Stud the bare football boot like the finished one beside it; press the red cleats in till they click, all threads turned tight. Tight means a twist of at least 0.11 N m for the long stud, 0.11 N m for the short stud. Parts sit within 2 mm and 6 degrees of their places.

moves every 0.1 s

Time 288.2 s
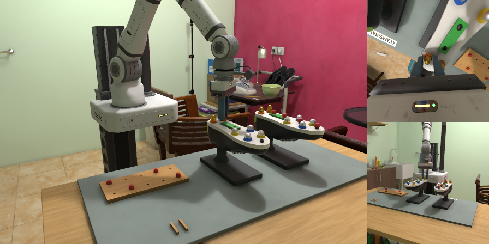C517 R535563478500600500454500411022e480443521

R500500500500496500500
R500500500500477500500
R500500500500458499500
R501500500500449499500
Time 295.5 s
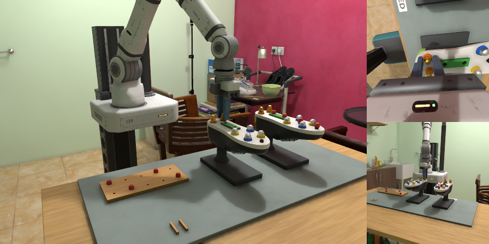C517 R535564478500600500546500411023e480443522

R500494500
R499486500
R497475498500497500500
R492470493500494500500
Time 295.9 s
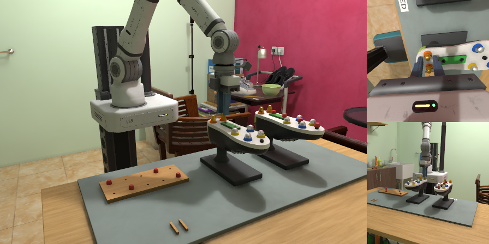C517 R534558477500600500548500412023e477441523

R480482483500492500500
R469500474500490500500
R466516471500488500500
R467525472500488500500
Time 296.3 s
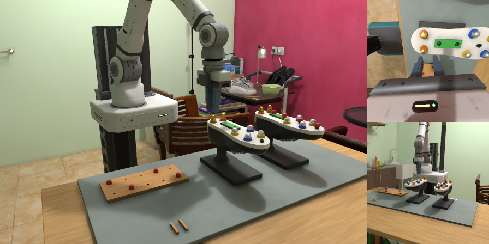C517 R523556467501600500560500420023e472440520

R468529473500489500500
R468530472500489500500
R468530473499491500500
R468530474499494501500
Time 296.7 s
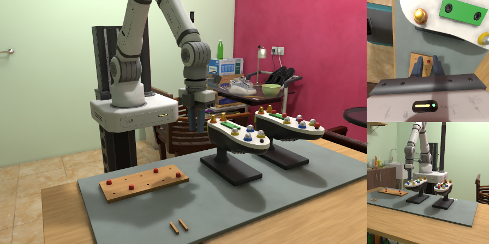C517 R510569455501600500572500431023e471445509

R470532475
R473534477
R479535482500500500500
R486533488
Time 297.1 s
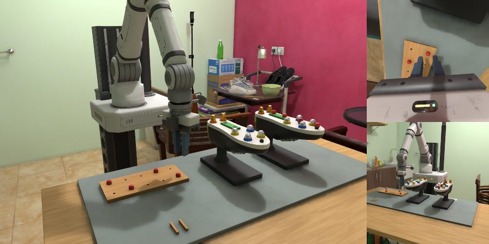C517 R498584445500600501574500433023e470453497

R492526494
R497518498
R499509500
R500503500
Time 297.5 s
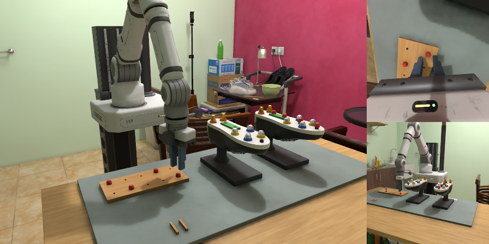C517 R496592443500600500574500433023e471458491

R500501500
hold
hold
hold
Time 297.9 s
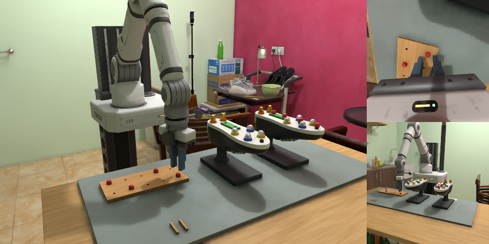C517 R496593443500600500574500433023e471458491

R500507501
R500514501
R500516501
R500512500
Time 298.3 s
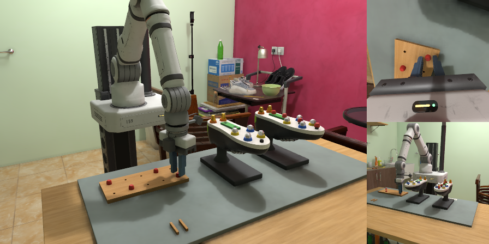C517 R496598443500600500574500433023e473461489

R500507500
R500504500
R500502500
hold
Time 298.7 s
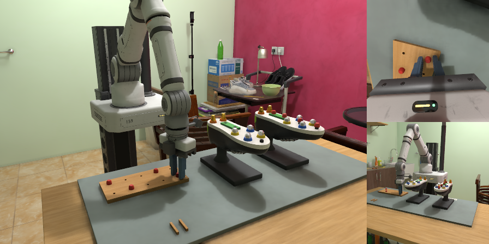C517 R496600443500600500574500433023e473462488

R500500500500500500477
hold
hold
hold
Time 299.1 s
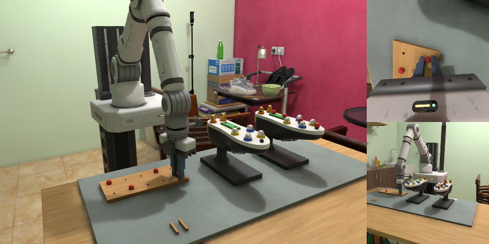C517 R496600443500600500574500433014e473463488

hold
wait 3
R500493500
R501485500
R504475502
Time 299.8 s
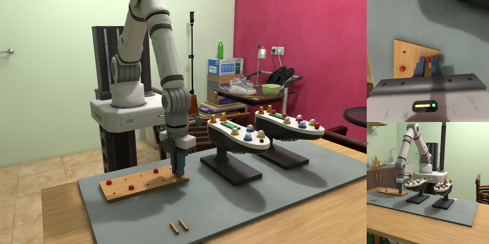C517 R496597443500600500574500433014e473461489

R509468506
R519462511500498500500
R528460515500495500500
R533461518500493500500
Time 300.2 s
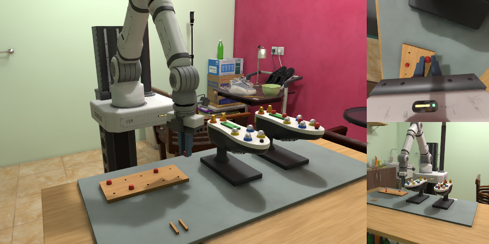C517 R504581448500600500576500435014e472452499

R535464519500492500500
R535465519501491500500
R536465520501491499500
R536465520500491499500
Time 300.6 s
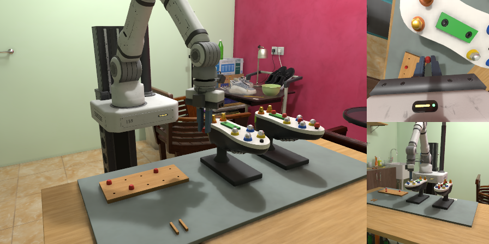C517 R519566457500600500584500446014e475446511

R536468520500490500500
R534481518500490500500
R529496515501491500500
R517507509501493500500
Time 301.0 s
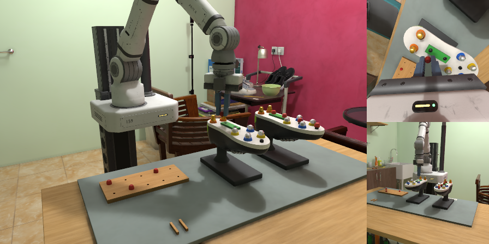C517 R533557465499600500591501458014e478444517

R507511503500496499500
R501509501500498499500
R500504500
R500502500
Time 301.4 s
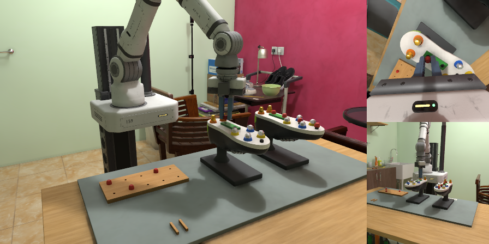C517 R535561466500600500593500462014e480446516

hold
hold
hold
R500502500
R500505500
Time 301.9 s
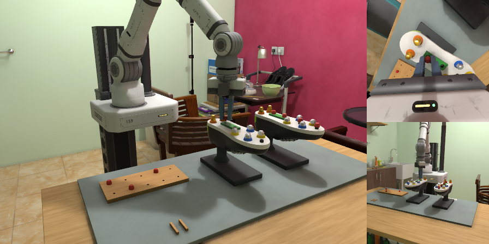C517 R535561466500600500593500462014e481446516

R500506500
R500506500
R500506501
R500508500
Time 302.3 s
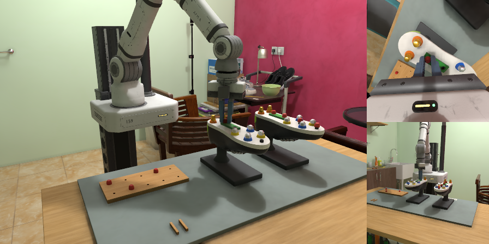C517 R535563466500600500592500462014e482447515

R500510500
R500512500
hold
R500512500
hold
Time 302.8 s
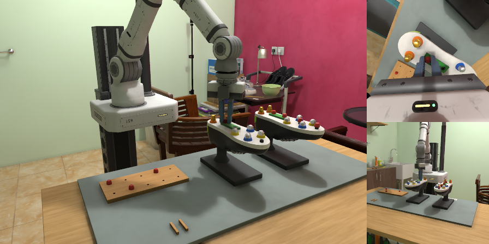C517 R535564466501600500593499462014e482447515

hold
R500507500
R500503500
R500500500
R500498500
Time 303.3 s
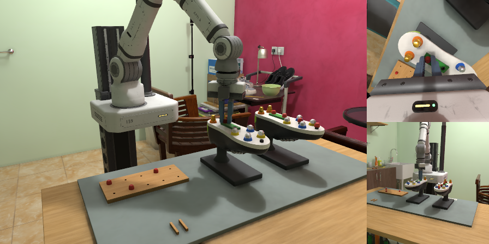C517 R535564466500600500593500462014e482447515

R500497500
hold
hold
R500497500500500500510
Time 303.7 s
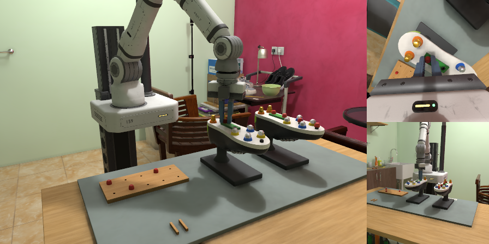C517 R535564466500600500593500462014e482447515

R500497500500500500508
hold
hold
hold
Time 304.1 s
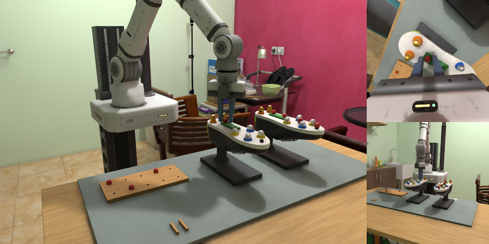C517 R535563466500600500593500462022e481447515

hold
hold
R500494500
R499486500
R495475499500498500500
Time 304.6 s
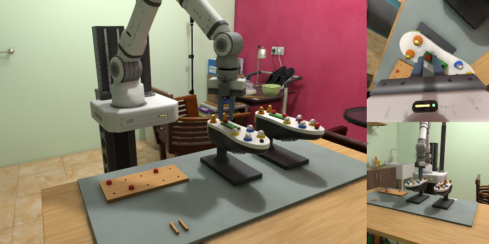C517 R535560466500600500593500462022e480446516

R489471498500497500500
R474485494500495500500
R460505491500494500500
R455521489500494500500
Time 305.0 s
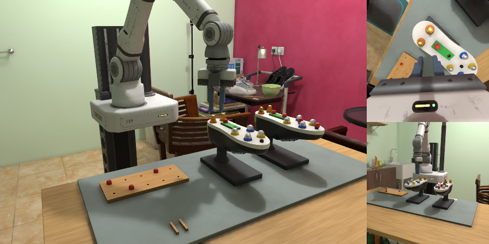C517 R525554463500600500595500469022e473441518

R457529489500494500500
R458533490500493500500
R458534490500493500500
R458534490499494500500
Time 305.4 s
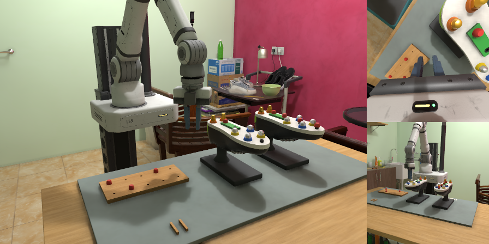C517 R506568458500600501598500478022e469443511

R458534490499494500500
R458533490500493500500
R459533490500493501500
R464530491500494501500
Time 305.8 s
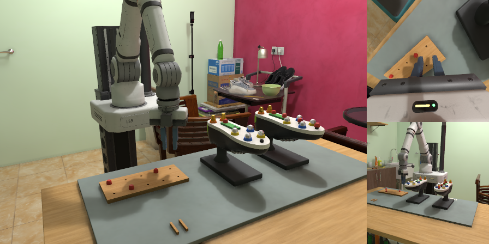C517 R488583453500600500599500488022e465448501

R471525493500494500500
R480519496499495500500
R488513498499497500500
R495507499
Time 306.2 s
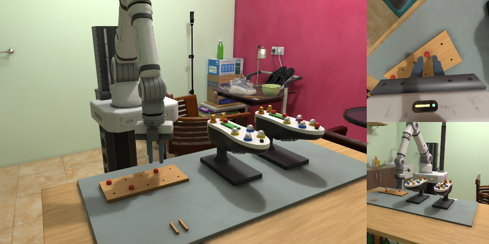C517 R479592451500600500600500495022e462452494

R498503500
R500501500
hold
hold
hold
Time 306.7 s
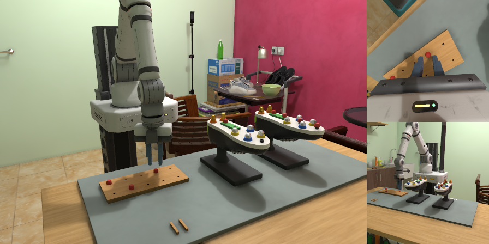C517 R478593451500600500600500495022e462453493

R500507500
R500514501
R500516500
R500512500
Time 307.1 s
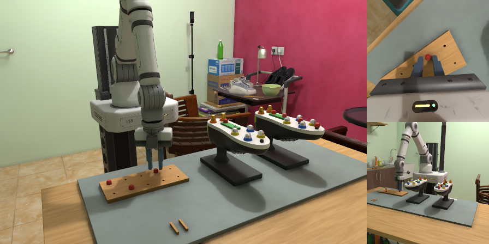C517 R478598451500600500600500496022e463456490

R500507500
R500505500
hold
hold
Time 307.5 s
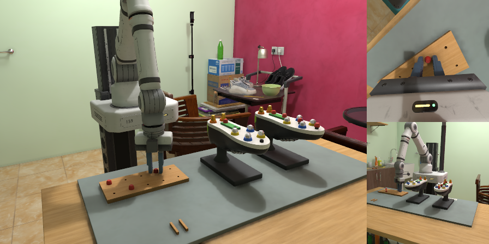C517 R478600451500600500600500495022e464457488

R500499500500499500478
hold
hold
hold
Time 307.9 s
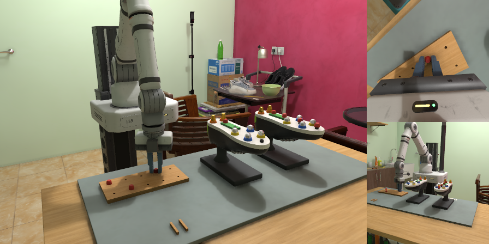C517 R478600451500600500600500496015e464457489

hold
hold
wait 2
R499494501
R500486501
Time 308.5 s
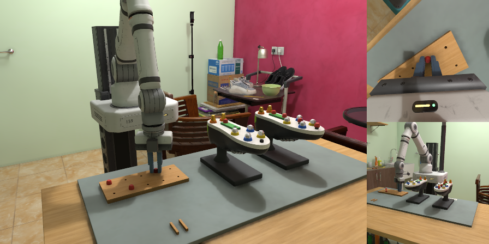C517 R478599451500600500600500496014e463457489

R502475501
R506466501
R516460501500499500500
R528459501501497500500
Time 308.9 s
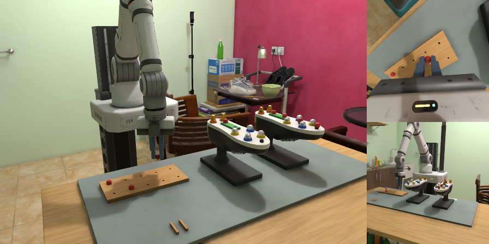C517 R481585451500600500600500497014e462449498

R540464501501494500500
R547471501500493500500
R550477502500492500500
R551479502500492500500
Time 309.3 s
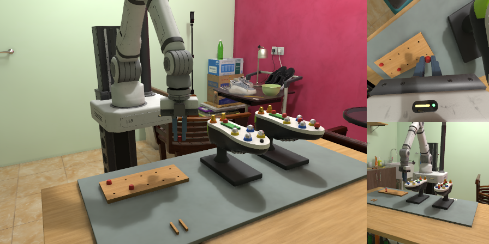C517 R501572452500600500600500507014e468445507

R551479502500492499500
R551479502500493499500
R551479502500493500500
R550481501500492500500
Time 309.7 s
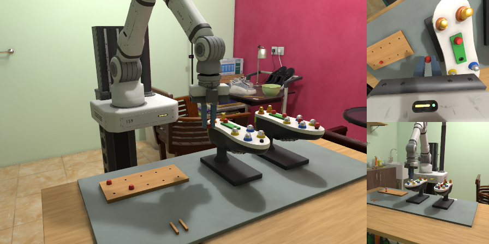C517 R523562454499600500598501518014e476447510

R546486501501492499500
R538491502501493499500
R525500501500494499500
R514506501500496500500
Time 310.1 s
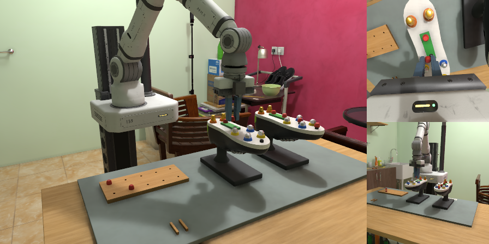C517 R540559455500600500596500529014e484451510

R506506500500498500500
R501503499
R499501500
hold
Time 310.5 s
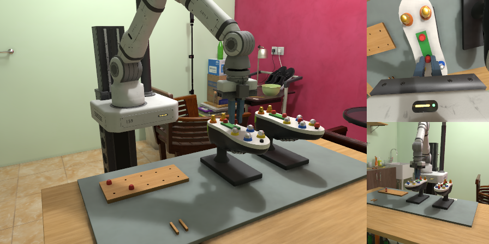C517 R541561455500600500595500530014e485452509

R500500500
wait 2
R500503500
R500506501
R500506501
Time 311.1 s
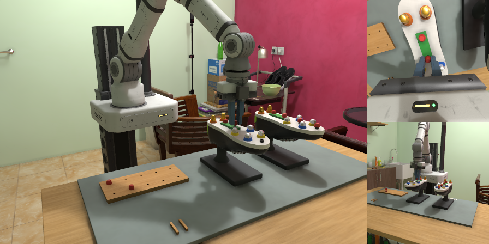C517 R541562455500600500595500530014e485452509

R500505501
R500506500
R500507500
R500509500
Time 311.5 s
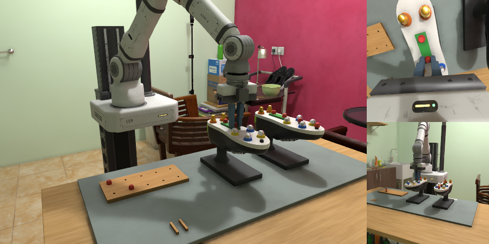C517 R541563455500600500595500530014e486453509

R500511500500500500500
hold
R500511500
hold
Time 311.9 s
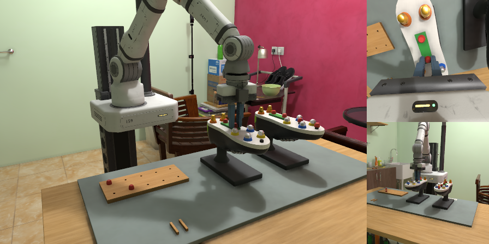C517 R541564455501600500595500530014e486453509

hold
R500506500
R500503500
R500500500
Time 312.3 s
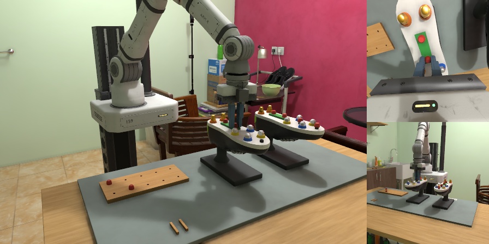C517 R541564455500600500595500530014e486453509

R500498500
R500497500
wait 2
R500497500500500500510
R500497500500500500509
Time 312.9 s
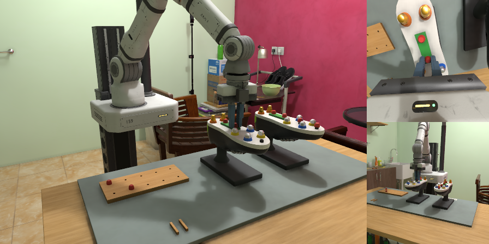C517 R541564455500600500595500530014e486453509

hold
hold
hold
hold
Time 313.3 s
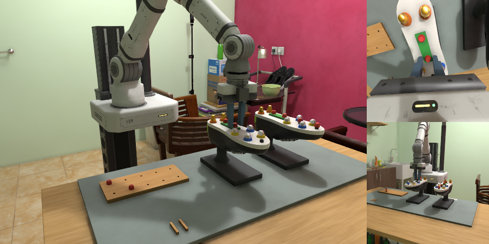C517 R541563455500600500595500530023e486453509

hold
hold
R500494500
R498487500
R488483497
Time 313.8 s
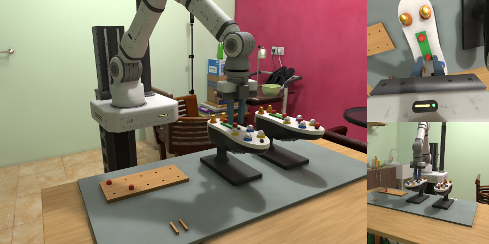C517 R541560455500600500595500530023e485451510

R476485492500501500500
R463498487
R455512484500501500500
R452520483500502500500
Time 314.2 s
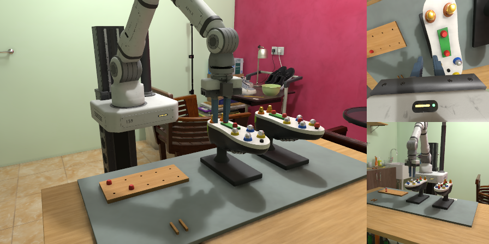C517 R527559449500600500596500529023e477448508

R451523484
R451524484500501500500
R452524484500501500500
R452524483500502501500
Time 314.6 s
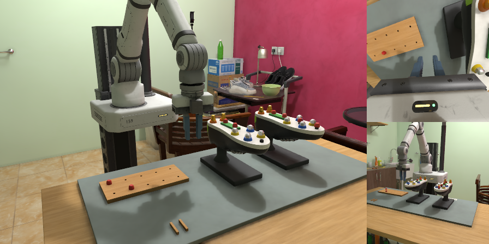C517 R505570442501600501596499527023e470449502

R452523483499502501500
R452523484
R452523484500501500500
R452524484500502500500
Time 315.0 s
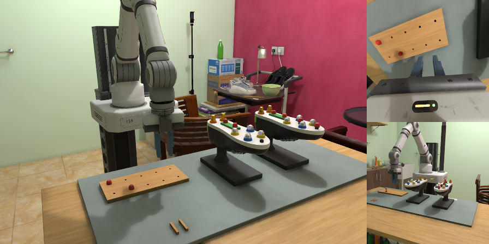C517 R485580434500600501597500525023e462453493

R453523484
R459521486500501500500
R466518488500502501500
R477515492
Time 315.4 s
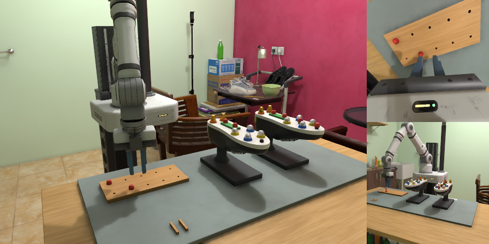C517 R467589427500600501597500523023e454458484

R486510495
R494505498499500500500
R498503500
hold
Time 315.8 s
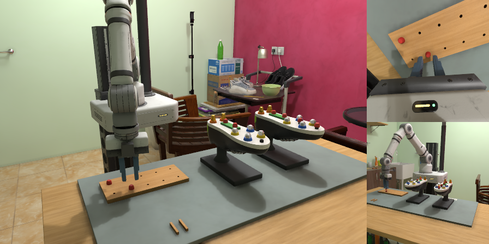C517 R463593426500600500597500522023e452460482

hold
hold
R500507500
R500515500
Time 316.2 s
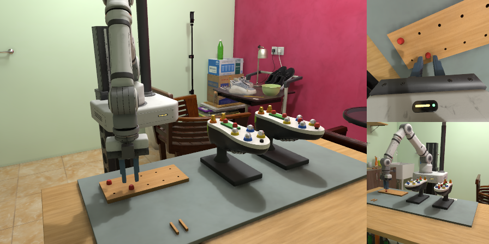C517 R463595426500600500597500522023e452461482

R500516500
R500511500
R500507501
R500505500
